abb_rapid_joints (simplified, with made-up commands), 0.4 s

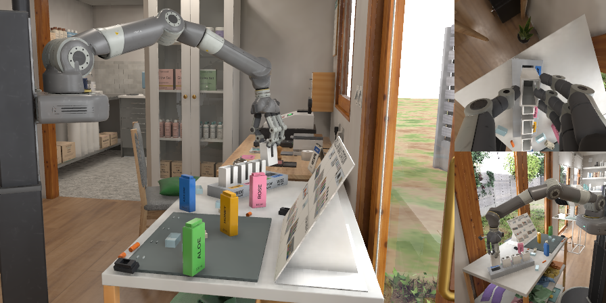R joints -23 67 -32 57 9 67 46, 804 86 176, 11 -9 -99, 39 -91 13, 24, tips 0 -30 175, 30 26 178, 0 17 177, -30 26 178. Torso joints 892. Base. Camera -69 -1455 438, 41 90 -17, 91 -41 1
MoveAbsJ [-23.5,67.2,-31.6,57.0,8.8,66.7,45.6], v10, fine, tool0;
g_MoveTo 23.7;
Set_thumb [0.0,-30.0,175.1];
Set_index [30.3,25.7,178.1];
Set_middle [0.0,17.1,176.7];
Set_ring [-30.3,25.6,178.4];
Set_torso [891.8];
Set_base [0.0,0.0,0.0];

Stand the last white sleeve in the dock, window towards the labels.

MoveAbsJ [-23.2,68.9,-30.8,57.4,10.6,63.1,46.8], v80, fine, tool0;
g_MoveTo 8.9;
Set_thumb [0.0,-9.4,168.2];
Set_index [30.3,10.3,173.1];
Set_middle [0.0,13.5,175.6];
Set_ring [-30.3,10.5,173.8];
Set_base [0.1,0.0,0.0];
